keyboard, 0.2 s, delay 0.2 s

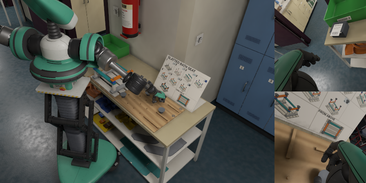R 181 1148 1230, 1 100 -1, 94 0 35, 20, tips 17 23 107, 17 71 108, 7 44 74, -10 40 66, -21 39 59. L -754 889 1510, 0 100 -1, -17 0 -99, 96, tips 15 12 123, 21 -106 124, 4 -106 125, -13 -107 122, -28 -104 102. Base. Camera 1220, 1 65 76, 100 -2 0

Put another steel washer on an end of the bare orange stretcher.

R> d37 f11 s26 e4
